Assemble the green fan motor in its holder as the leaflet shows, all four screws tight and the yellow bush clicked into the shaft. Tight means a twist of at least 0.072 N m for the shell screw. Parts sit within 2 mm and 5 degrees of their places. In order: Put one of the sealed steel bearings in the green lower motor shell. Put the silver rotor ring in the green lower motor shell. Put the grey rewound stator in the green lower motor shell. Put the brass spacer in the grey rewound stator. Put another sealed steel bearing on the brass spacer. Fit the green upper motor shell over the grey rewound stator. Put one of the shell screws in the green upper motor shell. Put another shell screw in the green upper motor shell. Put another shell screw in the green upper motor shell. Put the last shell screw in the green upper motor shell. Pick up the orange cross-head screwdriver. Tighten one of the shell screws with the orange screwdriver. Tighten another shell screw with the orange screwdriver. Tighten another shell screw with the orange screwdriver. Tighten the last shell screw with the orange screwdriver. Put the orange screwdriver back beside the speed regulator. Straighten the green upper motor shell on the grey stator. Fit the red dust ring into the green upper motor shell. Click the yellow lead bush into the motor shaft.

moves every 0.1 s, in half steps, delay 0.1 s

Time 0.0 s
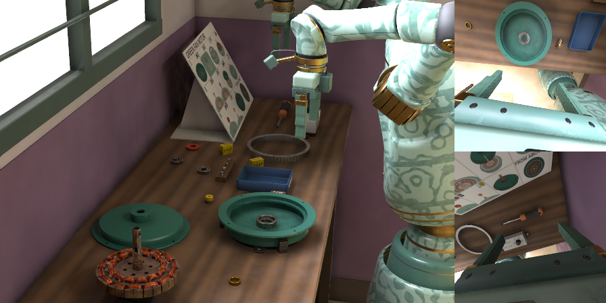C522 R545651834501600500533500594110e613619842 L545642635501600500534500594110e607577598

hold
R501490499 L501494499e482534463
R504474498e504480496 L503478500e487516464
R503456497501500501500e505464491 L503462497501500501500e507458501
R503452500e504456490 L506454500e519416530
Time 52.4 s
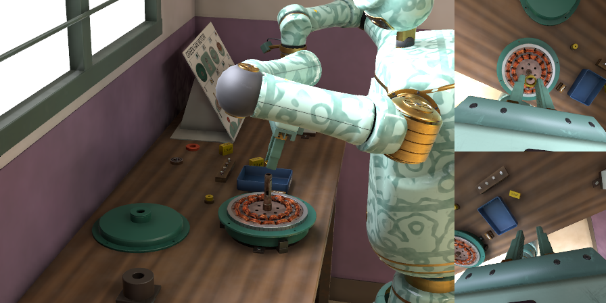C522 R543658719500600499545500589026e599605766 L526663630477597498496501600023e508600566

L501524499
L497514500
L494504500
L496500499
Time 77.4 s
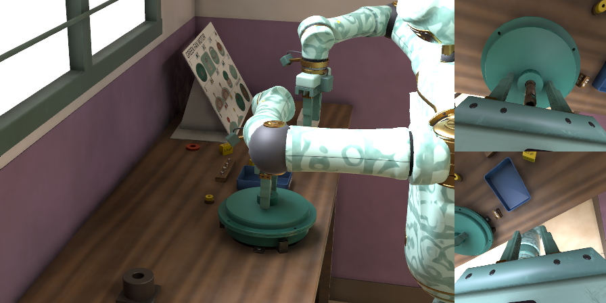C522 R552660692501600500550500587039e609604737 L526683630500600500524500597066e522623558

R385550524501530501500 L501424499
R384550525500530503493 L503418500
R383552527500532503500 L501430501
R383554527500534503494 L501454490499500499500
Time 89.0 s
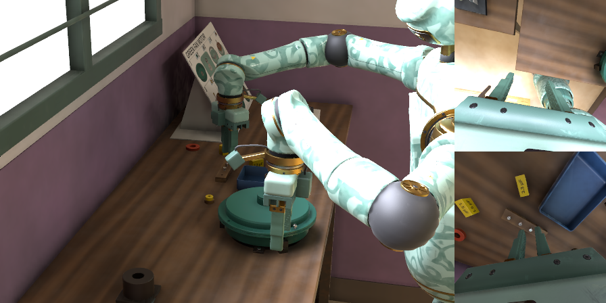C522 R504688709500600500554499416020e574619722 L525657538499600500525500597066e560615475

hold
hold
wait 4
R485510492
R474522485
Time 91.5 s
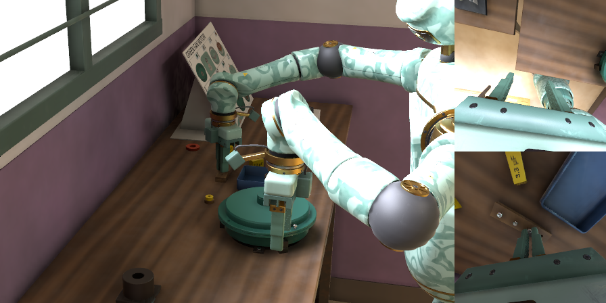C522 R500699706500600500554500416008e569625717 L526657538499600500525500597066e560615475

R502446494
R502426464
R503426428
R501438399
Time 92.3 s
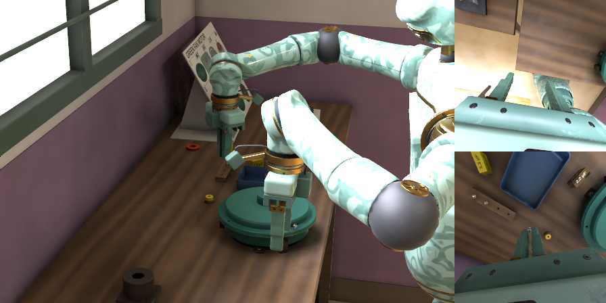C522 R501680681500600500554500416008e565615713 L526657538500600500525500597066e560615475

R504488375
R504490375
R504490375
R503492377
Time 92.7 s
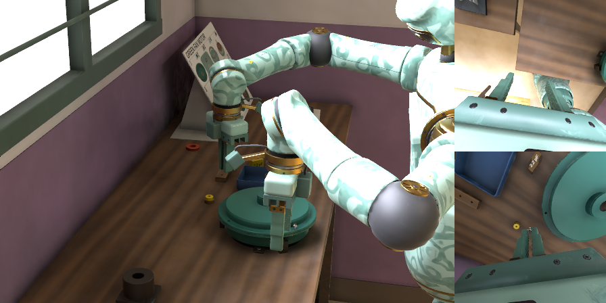C522 R502677654500600500554500416008e556614701 L526657538499600500525500597066e560614475

R504494375
R504500378
R505506389
R504516418
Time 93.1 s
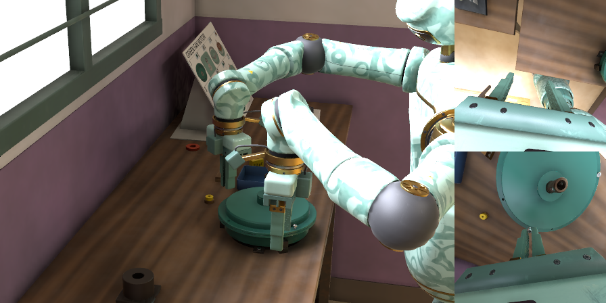C522 R503676628500600500554500416008e549614683 L525657538499600500525500597066e560614476

R501520450
R500516479
R501506493
hold
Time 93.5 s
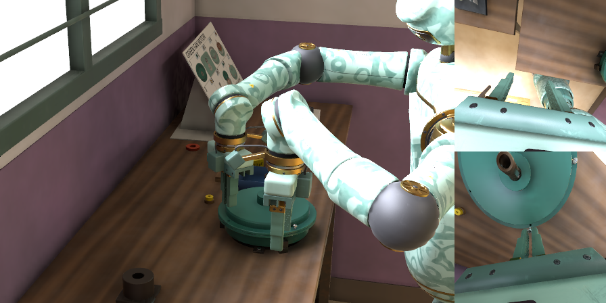C522 R503680616500600500554500416008e547616673 L525657538499600500525500597066e560615475

hold
R500500500
hold
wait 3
R496518499
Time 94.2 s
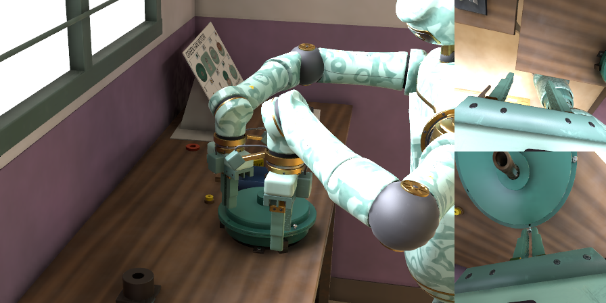C522 R503680616500600500554500416008e547617673 L526657538499600500525500597066e560615475

R491534498
R494534498
R497522500
R501516501
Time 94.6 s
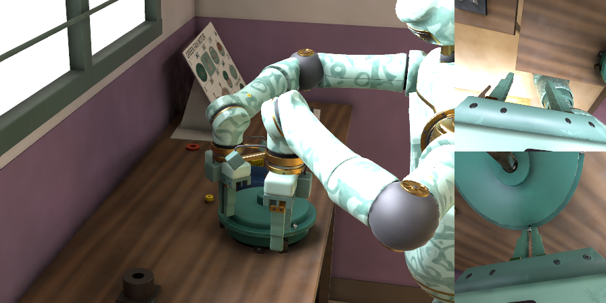C522 R502686615500600500554500416008e546620672 L525657538500600500525500597066e560615475

R503514500
R501510499
R500504500
hold
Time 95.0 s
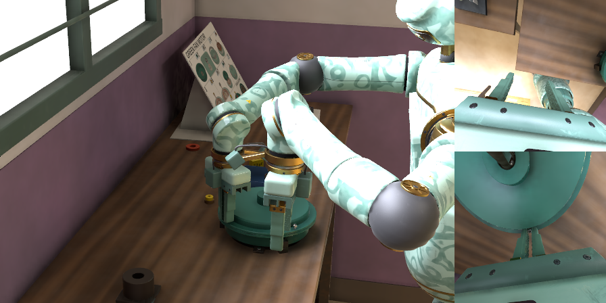C522 R502689615500600500554500416008e546622671 L525657538499600500525500597066e560615475

hold
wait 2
R503502500500498500512
hold
R500500500500500500500
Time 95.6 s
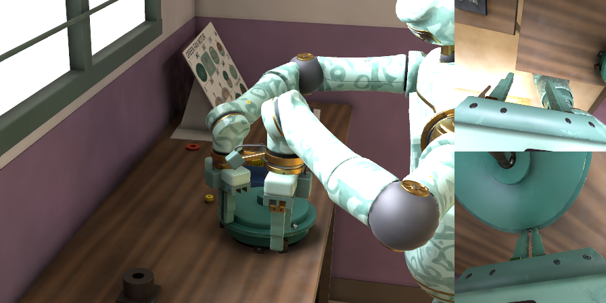C522 R502689615500600500555500416019e546622671 L525657538499600500525500597066e560615475

hold
R500494500
R503474500
R502456507500502500500
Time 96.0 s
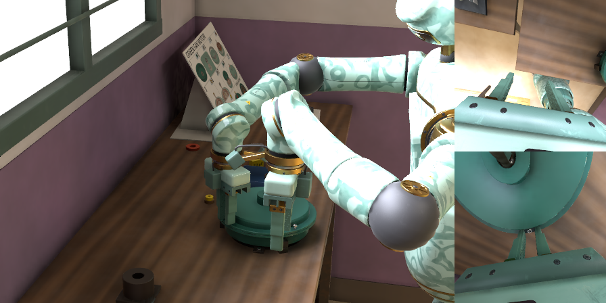C522 R502689615500600500555500416020e546622671 L525657538499600500525500597066e560615475

R504456547500514500500
R504466589500530500500
R505480614500552500500
R504490622500570500500
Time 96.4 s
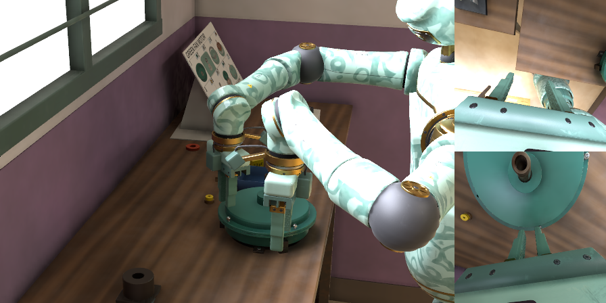C522 R502681624500600500546500411020e548617680 L526657537499600500525500597066e560615475

R505500627500576500500
R506506634500576497500
R508508638500572497500
R507508637500570500500e551518575
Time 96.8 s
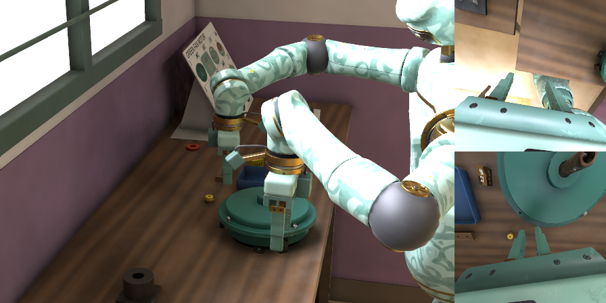C522 R503680651500600500495500400020e556617700 L526657538499600500525500597066e560615475

R506510634500568500500
R505510636501570499500
R506510634501574499500
R506510629500576500500
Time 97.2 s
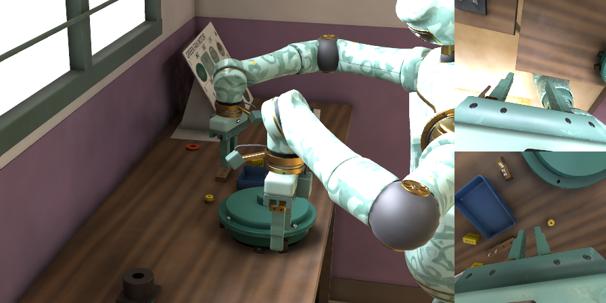C522 R503682680500600499446500416020e566621715 L526657538499600500525500597066e560614475

R507512616501570501500
R506514596503558500500
R503518575501536499500
R502520555
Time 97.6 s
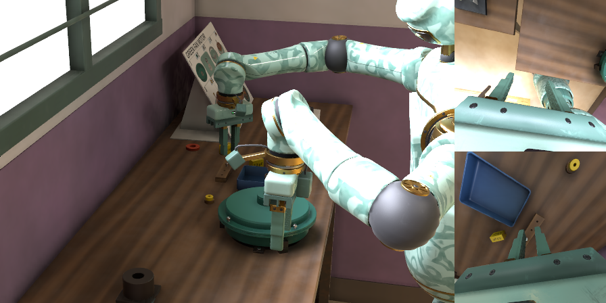C522 R504685704500600500412500452020e574623722 L526657538499600500525500597066e560614475

R502516531
hold
hold
hold
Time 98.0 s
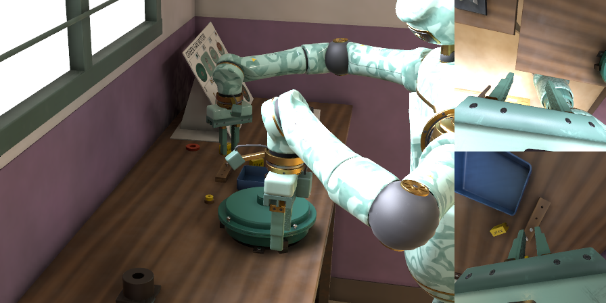C522 R504689712501600500410500457020e575624722 L526657538499600500525500597066e560614475

hold
hold
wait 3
R494510516
R490524529
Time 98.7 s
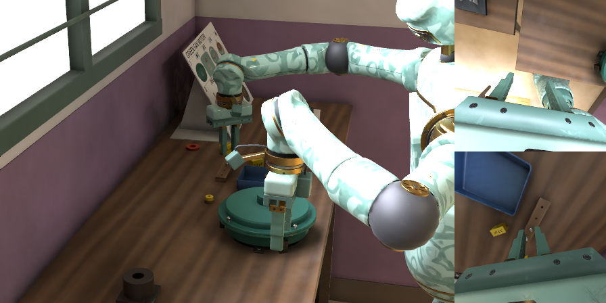C522 R504688712501600500410500457020e575624722 L526657538499600500525500597066e560614475

R492536525
R496540510
R499534501
R500528500
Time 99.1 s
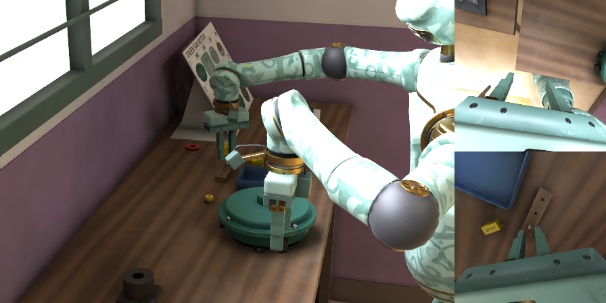C522 R502695716501600500410501457020e573628720 L525657538499600500525500597066e560614475

R500516500
hold
R501500499
hold
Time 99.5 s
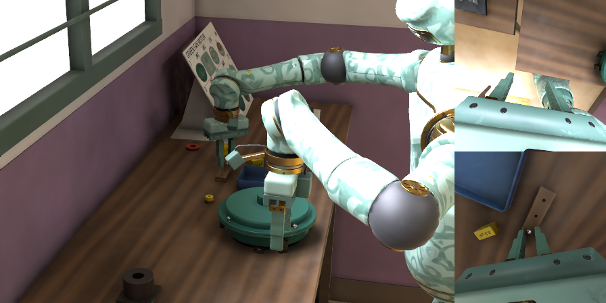C522 R502699716501600500410500457020e572630720 L526657538499600500525500597066e560614475

R500500500500500500480
hold
hold
R503500500
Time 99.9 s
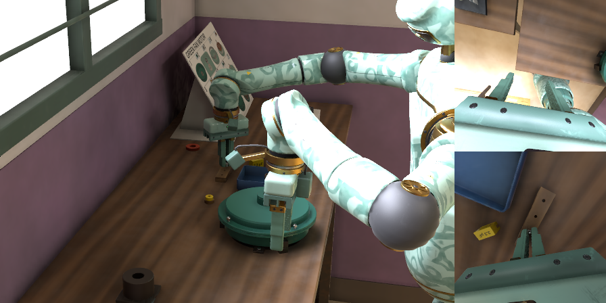C522 R502699716501600500410501457008e572630719 L526657538499600500525500597066e560614475

hold
hold
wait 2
R500474500
R502448494
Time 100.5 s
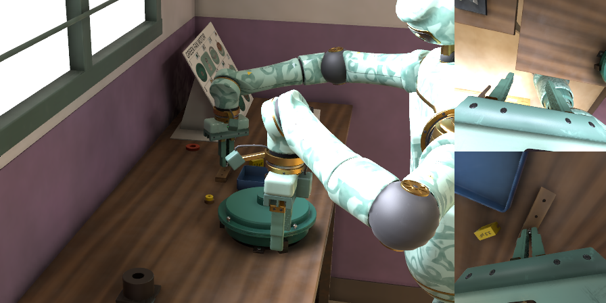C522 R502699716501600500410500457008e573630720 L526657538499600500525500597066e560614475

R505428464
R509426430500498500500
R511440400500494500500
R514460384499492499500
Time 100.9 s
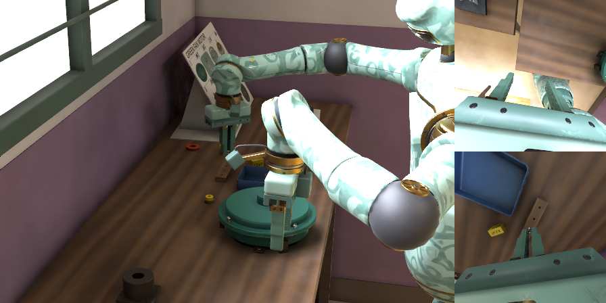C522 R503686709500600500410500457008e574624721 L526657538499600500525500597066e560614475

R515476377499492499500
R514484376499492499500
R514490376499492499500
R514494376499492499500
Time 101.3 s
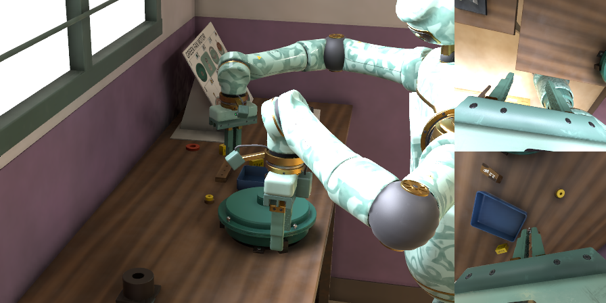C522 R506680684500600500412500452008e570621718 L526657538500600500525500597066e560614475

R514496379500492500500
R514498384500492500500
R512504411499494499500
R508508443
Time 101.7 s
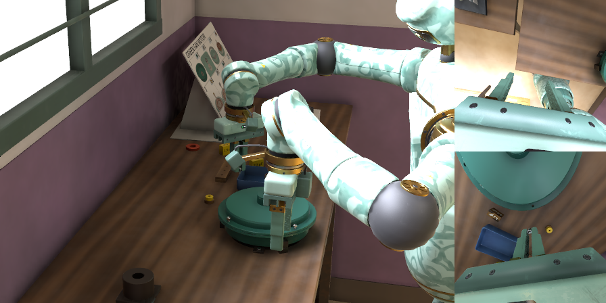C522 R509679659500600501415501447008e562622709 L525657538499600500525500597066e560614476

R504506471
hold
R501498499
hold
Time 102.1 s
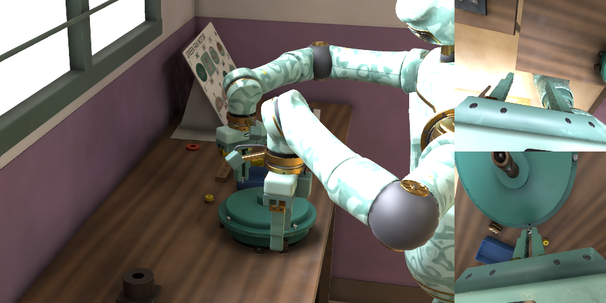C522 R511681651501600500416501446008e559623705 L525657538499600500525500597066e560614476

hold
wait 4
R500518503501500501500
R499534504
R499534504
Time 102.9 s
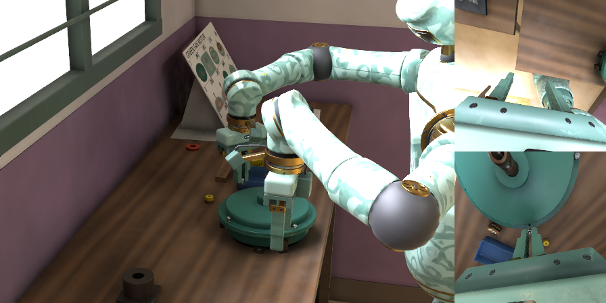C522 R510683652501600501416501446008e559623705 L526657538499600500525500597066e560614475

R499522501
R500516500
R501514499
hold
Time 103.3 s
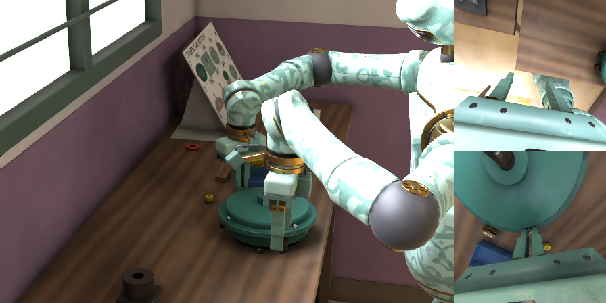C522 R510688652501600501416501446008e559627705 L526657538499600500525500597066e560614475

R501502501
R501500501
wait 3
R500500500
R500502500500500500512
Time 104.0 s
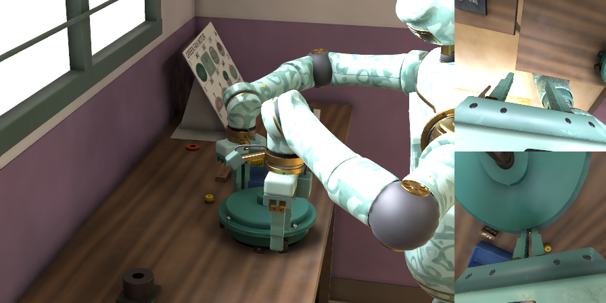C522 R510689652500600500416501446008e559628705 L525657538499600500525500597066e560614475

hold
hold
hold
R501494499
R501474499
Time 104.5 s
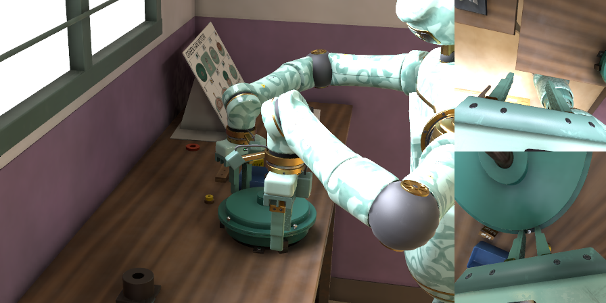C522 R510689652501600500416501446020e559628705 L526657538499600500525500597066e560614475

R502454507
R499450540499492501500
R500460575500480500500
R500478594500456500500
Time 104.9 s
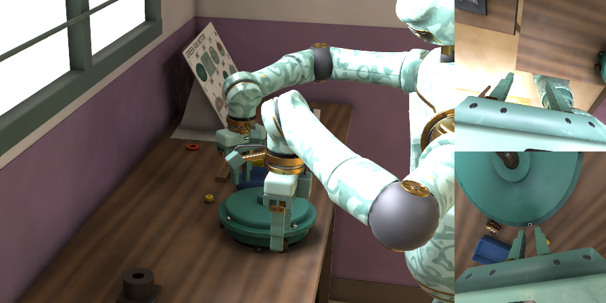C522 R510682655500600500417500444020e560623707 L525657537499600500525500597066e560614475

R498490595500434500500
R496500606500424500500
R497506618500422500500
R497510626501424501500
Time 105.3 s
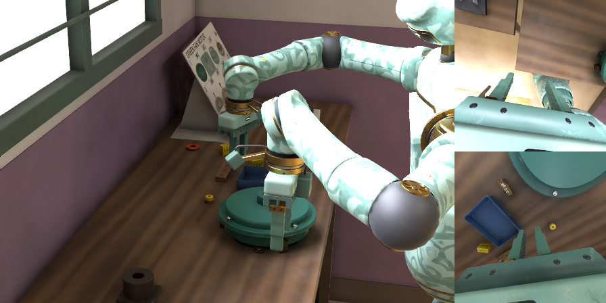C522 R509679676500600500447500415020e568619717 L526657538499600500525500597066e560614475

R497514626501424501500
R497514618500422500500
R498514608501424501500
R497516596501432501500
